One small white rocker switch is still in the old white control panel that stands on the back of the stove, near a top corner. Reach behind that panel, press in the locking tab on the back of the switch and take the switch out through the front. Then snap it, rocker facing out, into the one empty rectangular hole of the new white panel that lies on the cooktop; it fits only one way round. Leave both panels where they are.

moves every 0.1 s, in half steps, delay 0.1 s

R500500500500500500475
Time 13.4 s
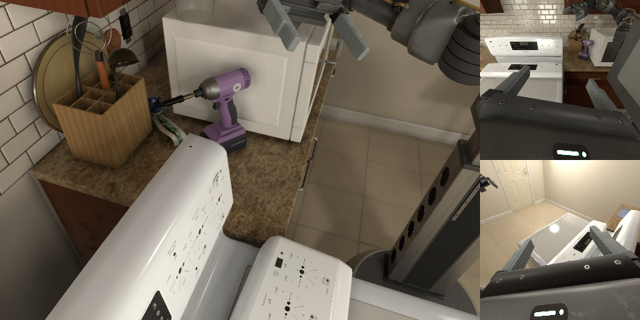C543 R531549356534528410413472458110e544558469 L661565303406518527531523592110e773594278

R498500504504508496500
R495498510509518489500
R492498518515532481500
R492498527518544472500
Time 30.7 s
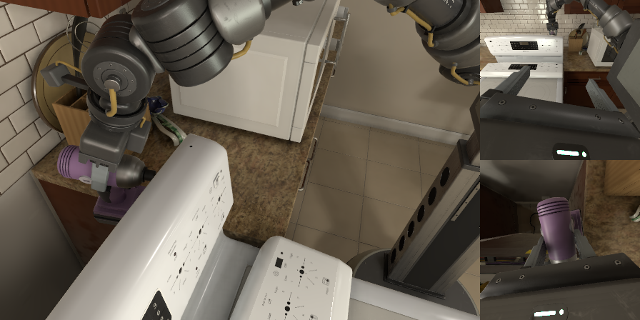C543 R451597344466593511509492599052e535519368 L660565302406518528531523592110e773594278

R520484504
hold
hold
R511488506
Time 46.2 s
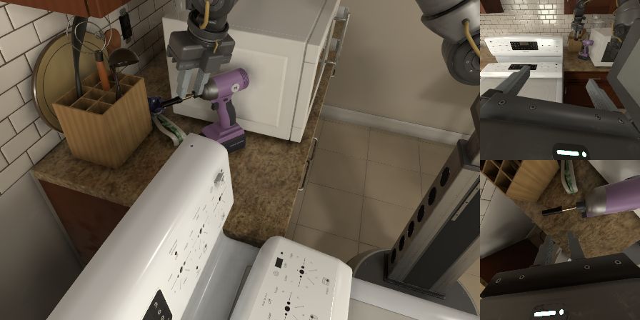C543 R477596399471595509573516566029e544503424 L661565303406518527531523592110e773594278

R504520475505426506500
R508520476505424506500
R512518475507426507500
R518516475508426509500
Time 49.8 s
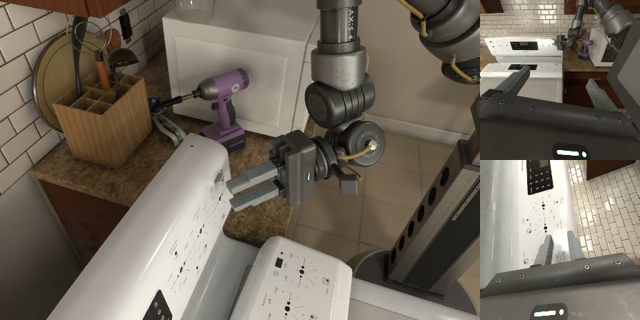C543 R500596334411512456486401502029e531518382 L661565303406518527531523592110e773594278

R514504530498512504500
R507500513
hold
hold
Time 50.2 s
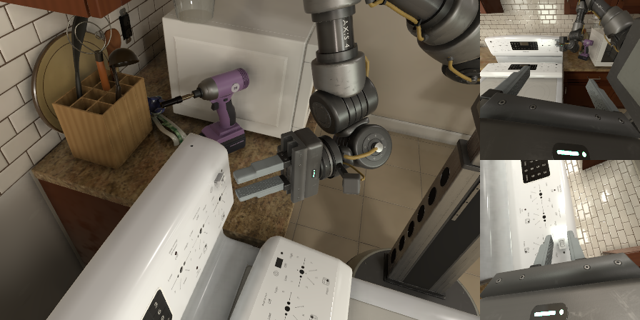C543 R502597338408509463489401504029e528523383 L661565303406518527531523592110e773594278

hold
hold
R488502508
R475504515
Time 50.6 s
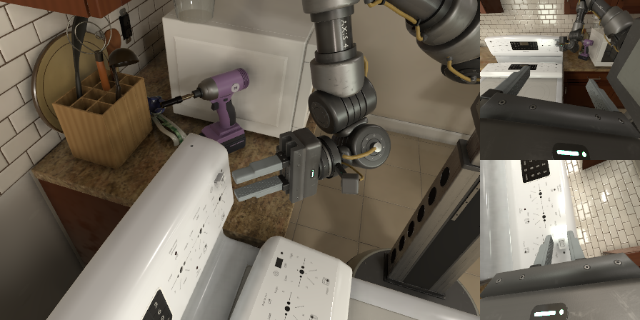C543 R501597339408509463489401504029e528523384 L661565303406518527531523592110e773594278

R471506516
R474504510
R483502508
R489500502
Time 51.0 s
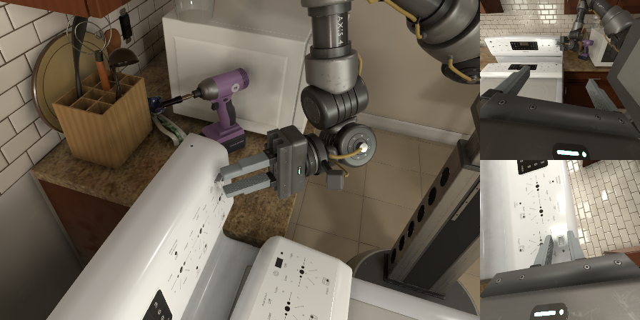C543 R496598341408509462489401504029e528521385 L661565303406518527531523592110e773594278

hold
hold
hold
R501500501500500500472
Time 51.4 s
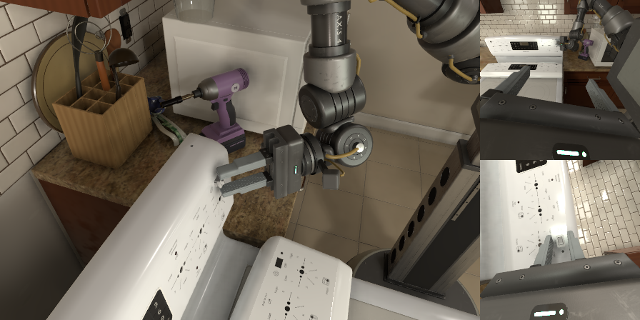C543 R495598341408509463489401504029e529521385 L661565303406518527531523592110e773594278

hold
hold
R500500500
hold
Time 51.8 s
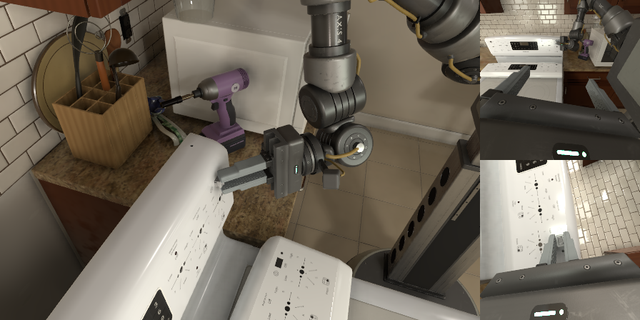C543 R496598341408509463489401504014e529521385 L661565303406518527531523592110e773594278

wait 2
R504500499
R509498497
R517498495
R526496492
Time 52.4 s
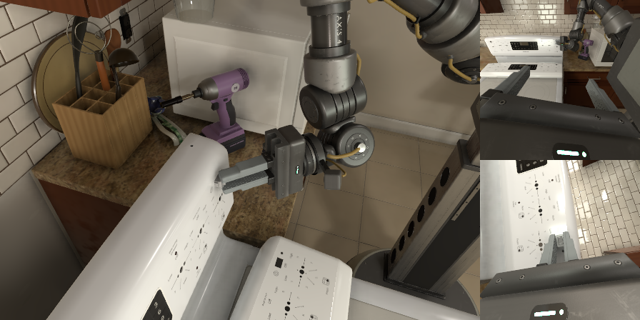C543 R496598341408509463489401504014e528521385 L661565303406518527531523592110e773594278

R532496490
R530498486500498497500
R521510470496494493500e499510482
R512526451492488488500
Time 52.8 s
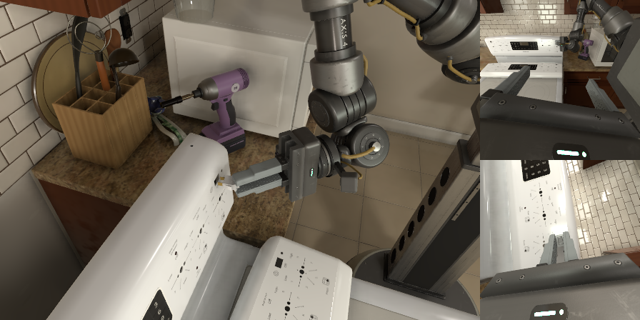C543 R502597339408510462488401504014e528523385 L661565303406518527531523592110e773594278

R505542441490484477500
R504550442490482468500
R500552453490482463500
R498552466489482461500e495504515
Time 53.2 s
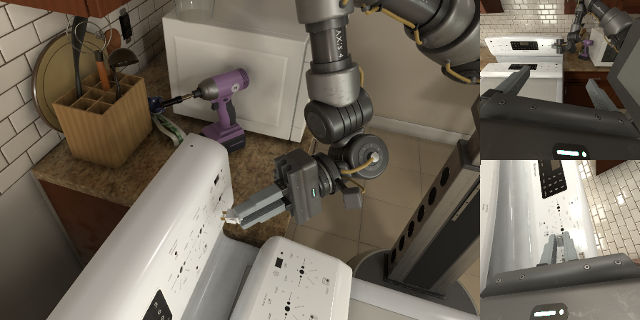C543 R503605328415521453472404508014e526526383 L661565302406518527531523592110e773594278

R501544477490486466500e535468435
R503532483492490474500e550452401
R505524485495492480500e531470439
R506528492495494477500e492502521
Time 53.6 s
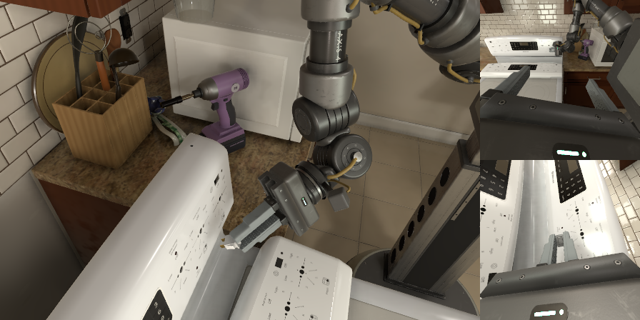C543 R503613323425534444452413510014e530523375 L661565303406518527531523592110e773594278

R504536499493492469500e470520574
R507542502489490461500e467524579
R514544503487492460500e475522561
R525540501489494459500
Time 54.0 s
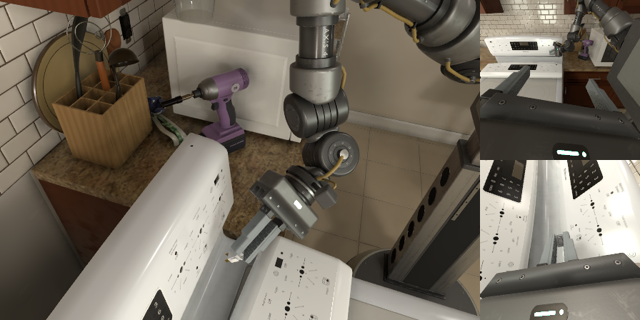C543 R504620323436546438434425512014e527525384 L661565303406518527531523592110e773594278

R535536503489498459500
R545530510490502460500
R552528520489510461500
R556524528490514463500
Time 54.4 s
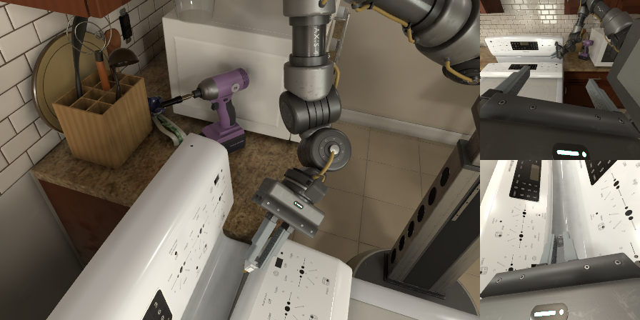C543 R511627324450556434417446517014e524527390 L661565302406518527531523592110e773594278

R558522530493518466500e499504499
R557518529495518472500e500502492
R549518526499514479500e499504490
R535516523501510486500e497508494
